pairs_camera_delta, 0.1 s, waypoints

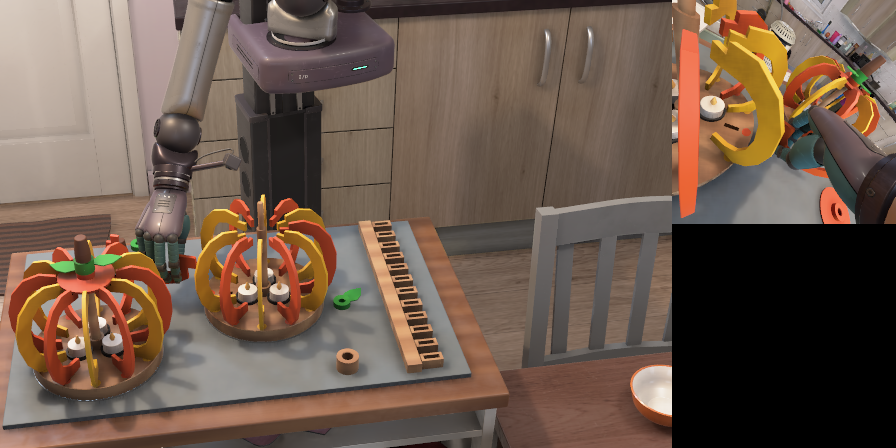R -269 80 1696, 2 90 43, -18 43 -89, 1, tips 16 43 124, 22 60 125, 4 58 127, -10 40 66, -22 39 59. Base. Camera 1076, 1 -83 -56

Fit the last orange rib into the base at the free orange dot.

position x=-10 y=-28 z=+24 rotation rx=-1.2 ry=+7.8 rz=+6.3 grip=-1 thumb thumb_x=+1 thumb_y=+10 thumb_z=-4 index index_x=+0 index_y=-5 index_z=-2 middle middle_x=+0 middle_y=-4 middle_z=-2 ring ring_x=+0 ring_y=+0 ring_z=+0 little little_x=+0 little_y=+0 little_z=+0 | base forward=-1 left=+0 turn_left=+0.0
